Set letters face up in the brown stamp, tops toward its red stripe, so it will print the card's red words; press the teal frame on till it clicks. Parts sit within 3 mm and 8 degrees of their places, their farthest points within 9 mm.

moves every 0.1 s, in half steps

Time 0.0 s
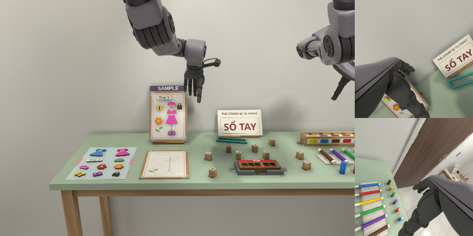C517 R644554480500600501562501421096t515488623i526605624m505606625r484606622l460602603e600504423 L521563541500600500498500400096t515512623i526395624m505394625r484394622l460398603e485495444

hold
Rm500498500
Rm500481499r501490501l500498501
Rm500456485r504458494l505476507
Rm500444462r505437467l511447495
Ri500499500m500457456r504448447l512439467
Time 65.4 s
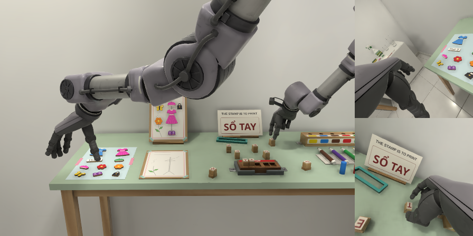C517 R599602530480598497516506599019t515523624i523570626m505544574r489540566l473538559e644497463 L431577434500600500593500463096t515512623i526395624m505394625r484394622l460398603e509509367

hold
R500500500
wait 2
R501508504
R501518508502502500500
R499520506
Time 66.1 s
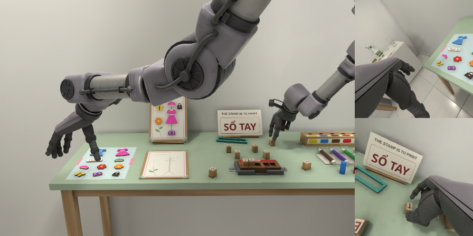C517 R599605531479598498516505599019t515523624i523570626m505544574r489540566l473538559e642499463 L431577434500600500593500463096t515512623i526395624m505394625r484394622l460398603e509509367

R500520502i500498500
R500516500t500504500i499495500
R500512500t500508500i499491500
R500506500t500511500i499495500
Rt500506501i499494500
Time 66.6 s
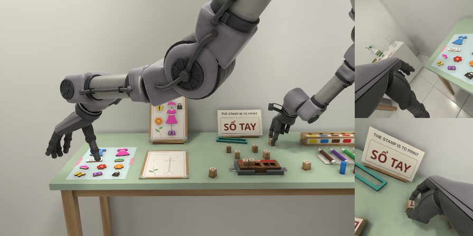C517 R599608531479598498516505599009t515529624i522563626m505544574r489540566l473538559e639502461 L431577434500600500593500463096t515512623i526395624m505394625r484394622l460398603e509509367

Rt501498500i500498499
Rt501504498i499490497m500500499r500500499
Rt502513495i499484494m500500497r500500497l500500497
Rt502520493i499482493
Rm500500497r500500497
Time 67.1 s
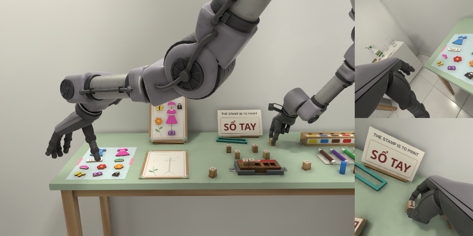C517 R599608531479598498516505599006t514531624i522560625m505544572r489540563l473538557e639502461 L431577434500600500593500463096t515512623i526395624m505394625r484394622l460398603e509509367

Rt503519494i499482493m500500497r500500497l500500498
R500496500m500500497l500500498
R500476500500498500500m500500497r500500497l500500498
R498454498498492500500
R488440486495476495500t505518494m500500497r500501497l500501498
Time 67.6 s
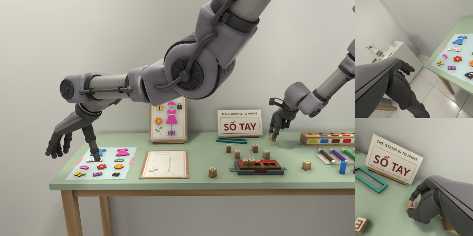C517 R598601530480598496511506599006t513531624i522560625m505544567r489540559l473538554e643497464 L431577434500600500593500463096t515512623i526395624m505394625r484394622l460398603e509509366

R477440470489460492500
R468460458487450490500
R465480456487444490500m500500497r500501498l500501498
R465492456487442490500
R468498460489442490500
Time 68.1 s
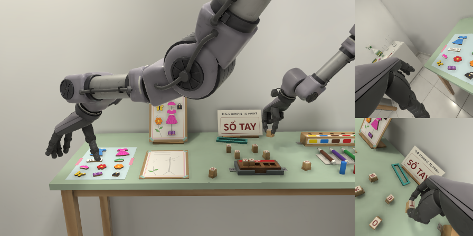C517 R590593518496598480464518592006t514531624i522560625m505544563r488542556l472540551e649485471 L431577434500600500593500463096t515512623i526395624m505394625r484394622l460398603e509509367

R470500461491440492500
R472502461493440495500
R474502463494440497500
R474500461496440499500
R476500462498440502500
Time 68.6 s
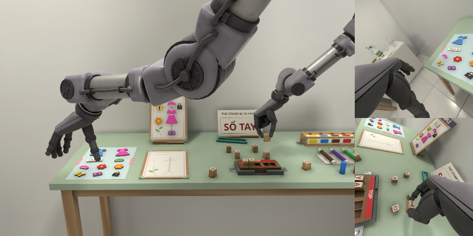C517 R583594507512597477422523558006t514531624i522560625m505544563r488542556l472540551e647485473 L431577434500600500593500463096t515512623i526395624m505394625r484394622l460398603e509509367

R478500462497440504500
R476500462499440504500
R476500464499440504500
R478500462500440502500
R479498464498440502500
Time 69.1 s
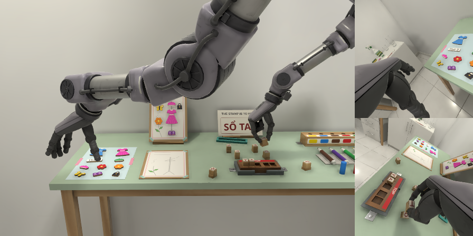C517 R577594497520597486402521506006t514531624i522560625m505544563r488542556l472540551e644486476 L431577434500600500593500463096t515512623i526395624m505394625r484394622l460398603e509509367

R481500465496440501500
R483500465496442501500
R486500463494442501500
R487500466494440501500
R487498467493438503500
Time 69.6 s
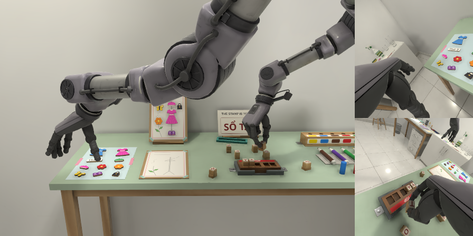C517 R573594488523597493412518456006t514531624i522560625m505544563r488542556l472540551e639492477 L431577434500600500593500463096t515512623i526395624m505394625r484394622l460398603e509509367

R487498467491442505500
R487498467489442504500
R485498467491442503500t505518494m500501500r500501500l500501500
R483500467491444503500
R483504467491450505500
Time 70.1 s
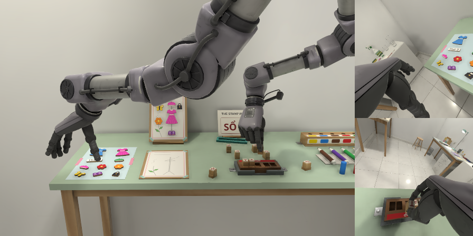C517 R569593478521598498452509413007t514531624i522560625m505545563r488543556l472541551e631503471 L431577434500600500593500463096t515512623i526395624m505394625r484394622l460398603e509509367

R484518471491460503500
R487530480496474501500
R492530489498486500500
R498526498500496498500
R502516502
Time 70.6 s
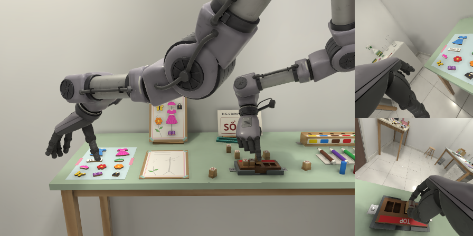C517 R567600475520598499468505406007t514531624i522560625m505545563r488543556l472541551e621514462 L431577434500600500593500463096t515512623i526395624m505394625r484394622l460398603e509509367

hold
hold
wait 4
R500502500
R500506500500500498500
R500508500
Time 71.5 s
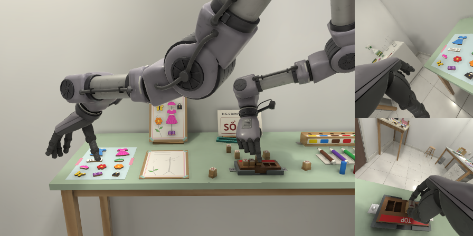C517 R567601475521598499468506406007t514531624i522560625m505545563r488543556l472541551e620514462 L431577434500600500593500463096t515512623i526395624m505394625r484394622l460398603e509509367

R500508500
R500508500
R500510500
R500510500
R500510500
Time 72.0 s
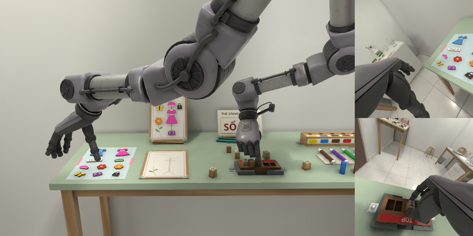C517 R567604475521598499467506406007t514531624i522560625m505545563r488543556l472541551e618516461 L431577434500600500593500463096t515512623i526395624m505394625r484394622l460398603e509509367

R500508500
hold
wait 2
R500498500t503510498i499490497
Rt500499500i500499500
Ri500501500
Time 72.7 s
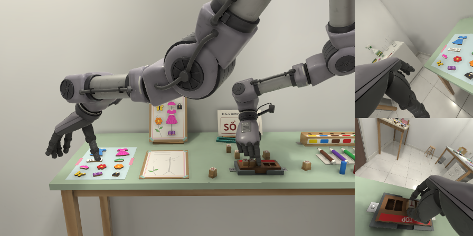C517 R567604475521598499468506406007t514531624i522561626m505545563r488543556l472541551e618516460 L431577434500600500593500463096t515512623i526395624m505394625r484394622l460398603e509509367

hold
Rt500500499i500501500
Rt500499500
Rt500495500i500505500m500500501
Rt501493500i501508499m500499505r500498505l500498504
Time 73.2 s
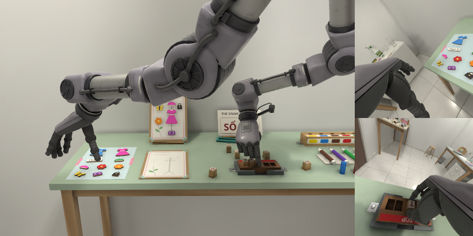C517 R567604475521598499468506406012t514528624i522563626m505545563r488543556l472541551e618516460 L431577434500600500593500463096t515512623i526395624m505394625r484394622l460398603e509509367

Rt501495501i501506500m500500506r500497506l500499504
Rm500500506r500497507l500499504
R500496500m500500506r500499506l500499504
R500478500t500501500m500499505l500499504
R496462499500502500500l500499503
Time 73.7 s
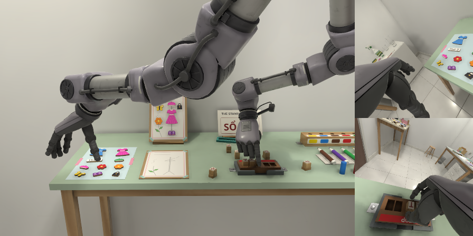C517 R567602475521598499467506406019t515523625i522570626m505544572r489540565l473538557e619515461 L431577434500600500593500463096t515512623i526395624m505394625r484394622l460398603e509509367

R472458497499514496500l500499502
R443466491497530491500m500500501r500500501
R419480487498540488500
R407494485496546485500
R403500484494548487500
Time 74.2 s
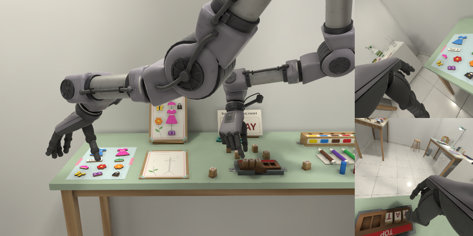C517 R550595472529595490442509419019t515523624i522570626m505543574r489540566l473537559e612518461 L431577434500600500593500463096t515512623i526395624m505394625r484394622l460398603e509509367

R407502485494548487500
R417506488494544489500
R427512488493538491500
R449522492495528493500
R468532495497518495500
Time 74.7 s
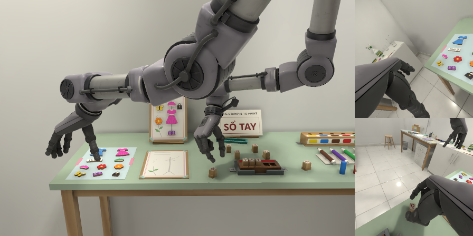C517 R531597468532591474419512443019t515523624i522570626m505543574r489540566l473537559e596523456 L431577434500600500593500463096t515512623i526395624m505394625r484394622l460398603e509509367

R486530498
R496522499
R500512500
R500504500
hold
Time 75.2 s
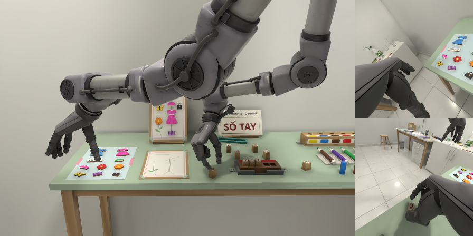C517 R528603467531590471416512447019t515523624i522570626m505543574r489540566l473537559e592524455 L431577434500600500593500463096t515512623i526395624m505394625r484394622l460398603e509509367

hold
hold
R496508499500500502500
R492516501
R494520501
R498518500t500502500i500498500
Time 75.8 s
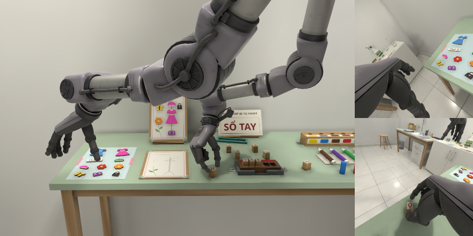C517 R527606468531591471416511447019t515523624i522570626m505543574r489540566l473537559e589524455 L431577434500600500593500463096t515512623i526395624m505394625r484394622l460398603e509509367

R500516500t500505500i499494500
R500512500t500508500i499491500
Rt500510500i499494500
R502502500t500504500i499494500
Ri500495498
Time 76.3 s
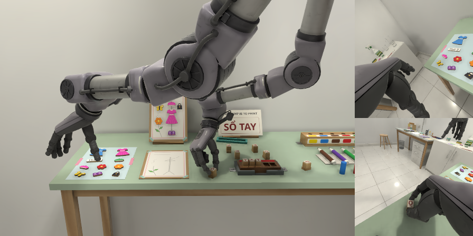C517 R527608468530591471416511447008t515530625i522563627m505543574r489540566l473537559e587524455 L431577434500600500593500463096t515512623i526395624m505394625r484394622l460398603e509509367

Rt501508497i499487495m500500498r500501498l500500498
Rt502517494i498481492m500500497r500500497
Rt503520493i499482493m500500497l500500497
Rt503521493i498482493m500500497r500500497
Rt504519494m500500497r500500497l500500498
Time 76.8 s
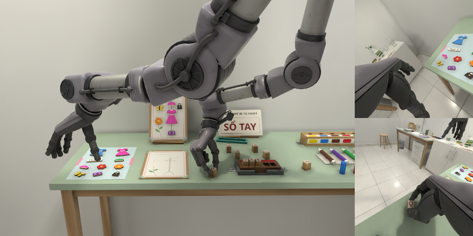C517 R527608468530591471416511447006t513531624i522560625m505544571r489540563l473537557e588524455 L431577434500600500593500463096t515512623i526395624m505394625r484394622l460398603e509509367

R500496500i498481492m500500497l500500498
R500480500m500500497r500500497l500500498
R502460500500498500500
R518444503500492500500t505519494m500500497r500501497l500501498
R538440504500484500500
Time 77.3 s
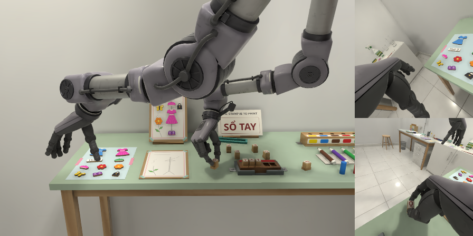C517 R529599468531591473418512444006t513531624i522560625m505544566r488541558l473538553e593524455 L431577434500600500593500463096t515512623i526395624m505394625r484394622l460398603e509509367

R563456508500472500500m500500497r500501498l500501498
R583476512498464500500
R593490513498460500500
R597498514500458498500m500501499r500501499l500501499
R597502514500458498500
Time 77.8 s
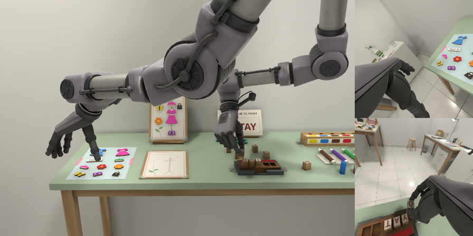C517 R553594472539591486442512419006t513531624i522560625m505544563r488542556l472539552e608519461 L431577434500600500593500463096t515512623i526395624m505394625r484394622l460398603e509509367

R591502513498460500500
R585504512498464500500
R573506510500470498500
R554516507500476498500
R532528503500486500500
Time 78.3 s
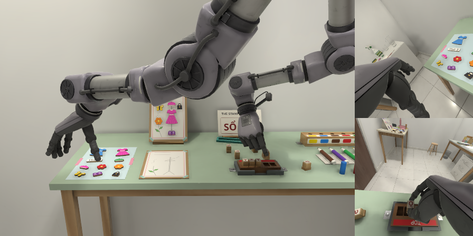C517 R573597475542591497468511406007t513531624i522560625m505545563r488542556l472540551e618515462 L431577434500600500593500463096t515512623i526395624m505394625r484394622l460398603e509509367

R512528500500494500500t506519493r500501499l500501499
R504522501
R500512500
hold
R500500500
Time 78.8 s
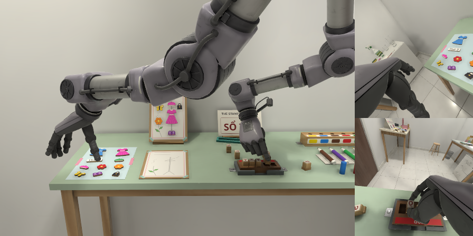C517 R574601475542591498469512406007t515531624i522560625m505545563r488543555l472540550e615517460 L431577434500600500593500463096t515512623i526395624m505394625r484394622l460398603e509509367

hold
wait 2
R498502500
R498504500500502498500
R498506500
R498506502
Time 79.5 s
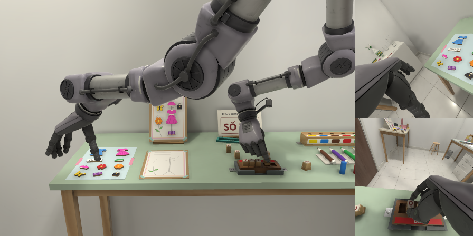C517 R573602475543590497468512406007t515531624i522560625m505545563r488543555l472540550e614518460 L431577434500600500593500463096t515512623i526395624m505394625r484394622l460398603e509509367

R500508502
R500508500
R500510498
R500512498
R500498500t502518494i498480492
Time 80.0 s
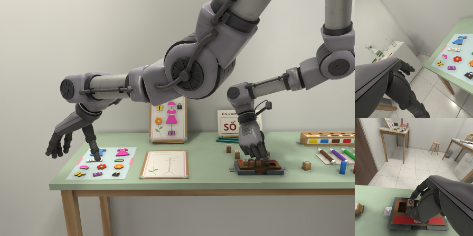C517 R573604475543590497468512406006t516532623i522561626m505545563r488543555l472540550e613518459 L431577434500600500593500463096t515512623i526395624m505394625r484394622l460398603e509509367

hold
hold
hold
hold
hold
hold
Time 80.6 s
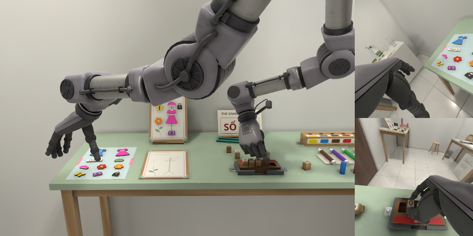C517 R573603475543590497468512406006t514531623i522561625m505545563r488543555l472540550e613518459 L431577434500600500593500463096t515512623i526395624m505394625r484394622l460398603e509509367

R502500500499502504500
R502498500499506506500
hold
R500502502500502502500
R498508500
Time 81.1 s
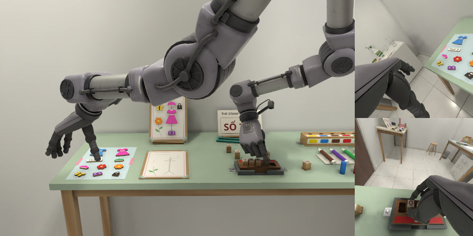C517 R573603475540592496465511407006t514531623i522561625m505545563r488543555l472540550e615517461 L431577434500600500593500463096t515512623i526395624m505394625r484394622l460398603e509509367

R500510500
R500510500
R502512500
R500500500
hold
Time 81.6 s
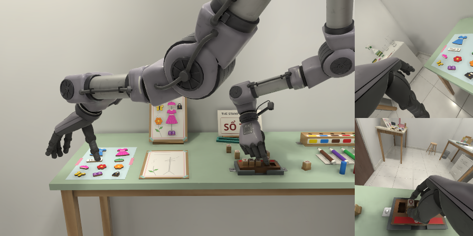C517 R573604475540592496465511407007t514532623i522561626m505545563r488543555l472540550e615517460 L431577434500600500593500463096t515512623i526395624m505394625r484394622l460398603e509509367

hold
hold
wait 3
R502502500
R502504500
R500506500
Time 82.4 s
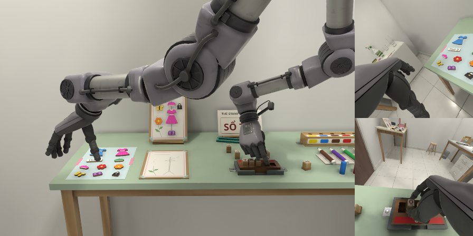C517 R573604475540592496465511407006t514532623i522561626m505545563r488543555l472540550e615517460 L431577434500600500593500463096t515512623i526395624m505394625r484394622l460398603e509509367

R500508500
R502508500
hold
R500500500
Rt503517495i498478491
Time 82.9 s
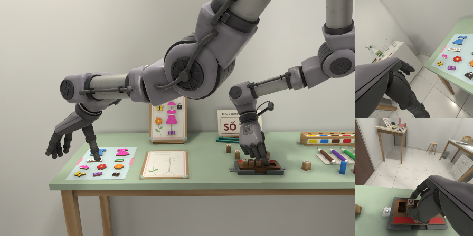C517 R573604475540592496465511407006t515532623i522561626m505545563r488543555l472540550e615517460 L431577434500600500593500463096t515512623i526395624m505394625r484394622l460398603e509509367

hold
hold
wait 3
R502504502
R502506502
R502508500
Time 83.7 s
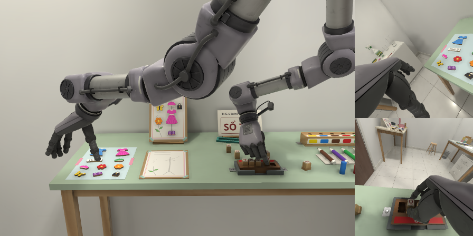C517 R573604475540592496465511407007t515531623i522561626m505545563r488543555l472540550e614517460 L431577434500600500593500463096t515512623i526395624m505394625r484394622l460398603e509509367

R502510500
hold
hold
R502500500
hold
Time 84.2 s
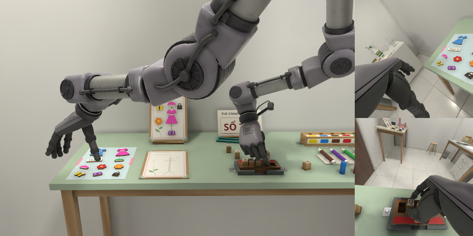C517 R573604475540592496465511407007t515531624i522561626m505545563r488543555l472540550e615517460 L431577434500600500593500463096t515512623i526395624m505394625r484394622l460398603e509509367

hold
hold
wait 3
R502500500
R502500500496500499500
R502500502488500500500
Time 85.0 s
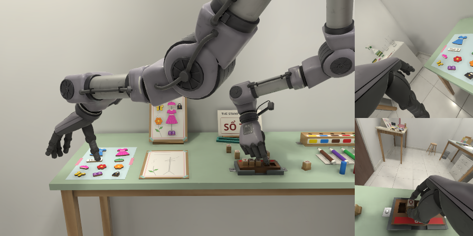C517 R573604475540592495465510407007t514531624i522560626m505545563r488543555l472540550e614517460 L431577434500600500593500463096t515512623i526395624m505394625r484394622l460398603e509509367

R502502502486500502500
R502502500
hold
hold
R502500502494500501500
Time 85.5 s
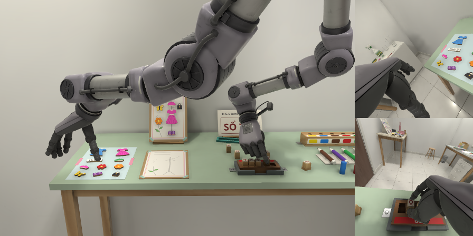C517 R573604475539591489465504406007t515531624i522560626m505545563r488543555l472540550e613517462 L431577434500600500593500463096t515512623i526395624m505394625r484394622l460398603e509509367

R501498504489498502500
R501498504486498502500
R500500502484498501500
hold
hold
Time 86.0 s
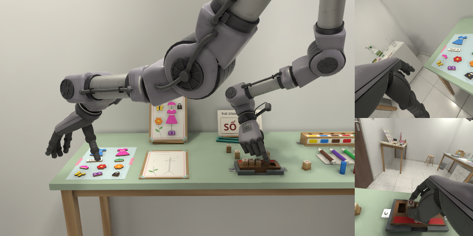C517 R573603476538590480467493406007t515530624i522560626m505545563r488543555l472540550e609517465 L431577434500600500593500463096t515512623i526395624m505394625r484394622l460398603e509509367

R500502498498500500500
hold
hold
hold
hold
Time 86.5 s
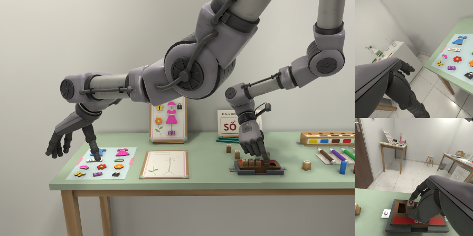C517 R573603476538590479467492406007t515530624i522560626m505545563r488543555l472540550e608517465 L431577434500600500593500463096t515512623i526395624m505394625r484394622l460398603e509509367

R500504498
R500506498
R500508498
R500500500
hold
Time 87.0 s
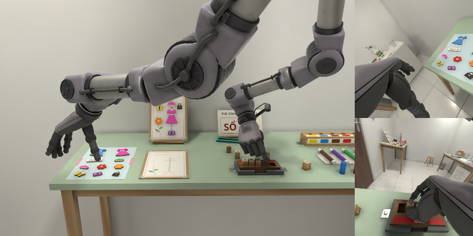C517 R573603475538590479467492406007t516530624i522560626m505545563r488543555l472540550e608517465 L431577434500600500593500463096t515512623i526395624m505394625r484394622l460398603e509509367

R502502498
hold
hold
hold
R502500498
R502498498
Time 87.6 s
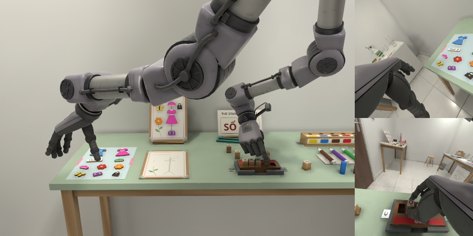C517 R573603475538590479467492406007t515530624i522560626m505545563r488543555l472540550e608517465 L431577434500600500593500463096t515512623i526395624m505394625r484394622l460398603e509509367

R500498498500498500500
R498498498500496500500
hold
hold
hold
R500502500
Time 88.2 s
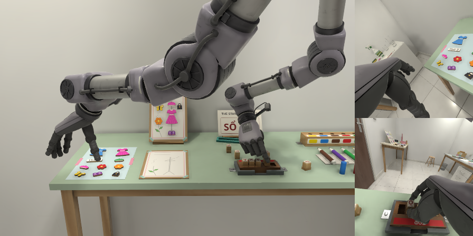C517 R573603475539590480468492405007t514530624i522560625m505545563r488543555l472540550e608517465 L431577434500600500593500463096t515512623i526395624m505394625r484394622l460398603e509509367

hold
R498504500
R500506500
R500506500
R500506500
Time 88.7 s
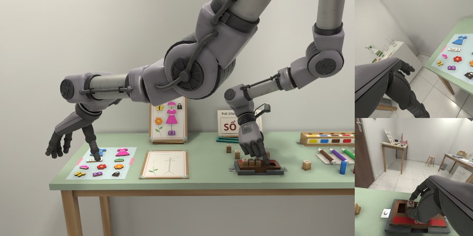C517 R573604475539590480468492405007t514530624i522560625m505545563r488543555l472540550e607518465 L431577434500600500593500463096t515512623i526395624m505394625r484394622l460398603e509509367

R500506500
R500506500
R500506500
R500500500
hold
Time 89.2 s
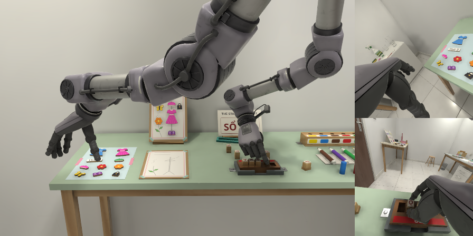C517 R573605475539590480468493405007t515530624i522560625m505545563r488543555l472540550e606518464 L431577434500600500593500463096t515512623i526395624m505394625r484394622l460398603e509509367

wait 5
R500502498
hold
R500504498
R500506498
hold
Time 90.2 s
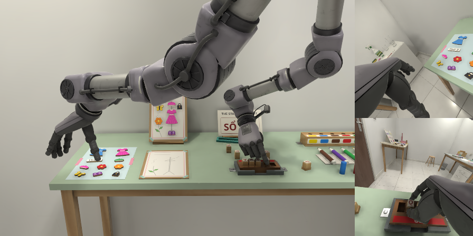C517 R573605475539590480468493405007t515530624i522560626m505545563r488543555l472540550e606518464 L431577434500600500593500463096t515512623i526395624m505394625r484394622l460398603e509509367

R502508498
hold
R500500498
hold
hold
hold
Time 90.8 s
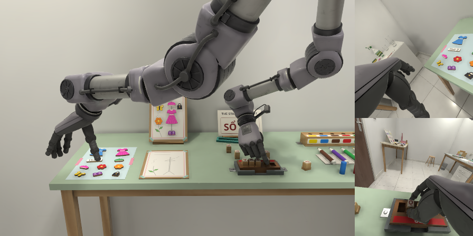C517 R573605475539590480468493405007t515530624i522560625m505545563r488543555l472540550e606518464 L431577434500600500593500463096t515512623i526395624m505394625r484394622l460398603e509509367

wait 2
Rt503517495i498483493
Rt503513496i499486494
Rt503511497i499488495
R500502500t502509498i499490496
R502504500t502508498i499491497
Rt502507499i499492498
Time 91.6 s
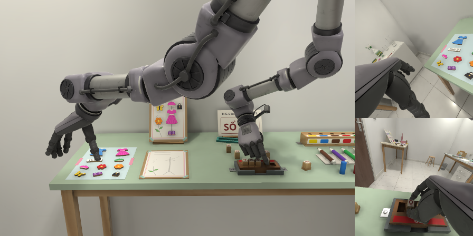C517 R573605475539590480468492405008t515530624i522561625m505545563r488543555l472540550e606518464 L431577434500600500593500463096t515512623i526395624m505394625r484394622l460398603e509509367

Rr500500501l500500501
R502506498t501505499r500499501
Rm500500501r500499502l500499501
Ri499491497l500499501
Rm500500502
Rt500504499i499492497r500500501l500500501
hold
